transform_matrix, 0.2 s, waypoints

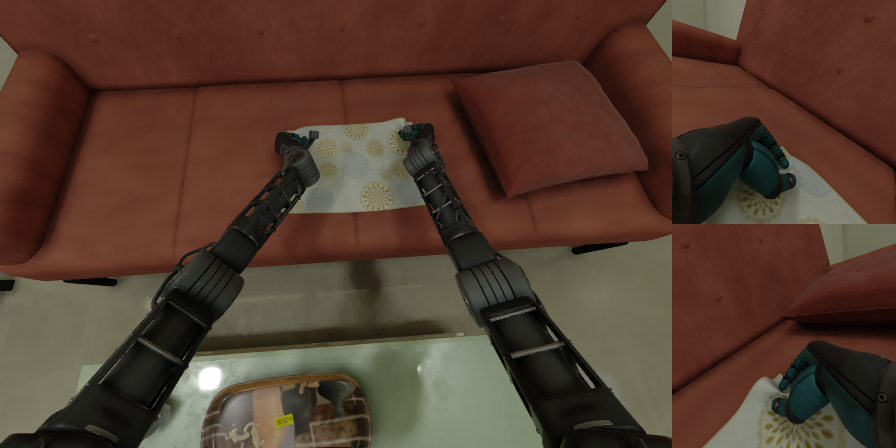R 802 -220 460, 65 42 -64, 53 -85 -2, 6, tips 17 33 124, 17 63 125, 6 45 68, -10 40 61. L 778 110 459, 69 -32 -65, -41 -91 2, 3, tips 17 -34 124, 16 -60 124, 7 -44 69, -10 -41 61. Base. Camera 217 0 1165, 36 0 -93, 0 -100 0
right matrix: 0.551 0.529 0.645 0.802 0.326 -0.848 0.417 -0.220 0.768 -0.020 -0.640 0.460; gripper: 0.006; thumb: 0.017 0.033 0.124; index: 0.017 0.063 0.125; middle: 0.006 0.045 0.068; ring: -0.010 0.040 0.061
left matrix: 0.595 -0.409 0.691 0.778 -0.250 -0.912 -0.325 0.110 0.764 0.021 -0.645 0.459; gripper: 0.003; thumb: 0.017 -0.034 0.124; index: 0.016 -0.060 0.124; middle: 0.007 -0.044 0.069; ring: -0.010 -0.041 0.061
base: 0.000 0.000 0.000

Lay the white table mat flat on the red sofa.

right matrix: 0.556 0.527 0.643 0.805 0.324 -0.849 0.417 -0.231 0.766 -0.023 -0.643 0.455; gripper: 0.042; thumb: 0.014 0.004 0.123; index: 0.014 0.085 0.125; middle: 0.006 0.044 0.074; ring: -0.010 0.040 0.069
left matrix: 0.600 -0.407 0.689 0.779 -0.248 -0.913 -0.324 0.123 0.761 0.024 -0.649 0.454; gripper: 0.044; thumb: 0.014 -0.004 0.123; index: 0.015 -0.090 0.124; middle: 0.007 -0.044 0.071; ring: -0.010 -0.041 0.069
